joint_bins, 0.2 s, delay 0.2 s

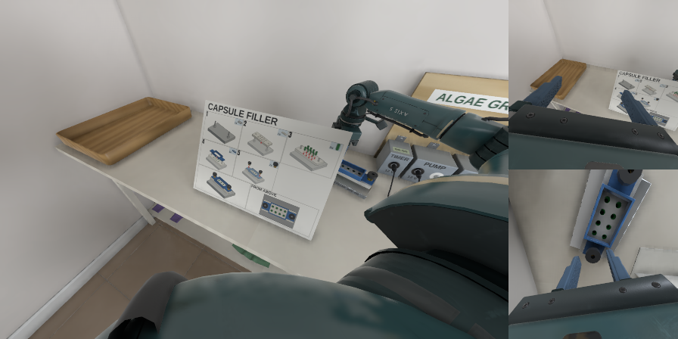R joints 61 82 -60 90 -95 91 132, 408 -520 950, 0 -1 -100, -82 57 -1, 47. L joints 98 54 -35 123 -97 86 23, 413 173 1360, 82 -46 -35, -56 -79 -26, 110. Torso joints 397. Base. Head -26 43. Camera 103 -36 1329, 65 -32 -69, -44 -90 0

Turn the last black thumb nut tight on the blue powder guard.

122 146 126 147 125 108 87 134 128 128 128 128 128 128 128 255 128 128 128 128 128 128
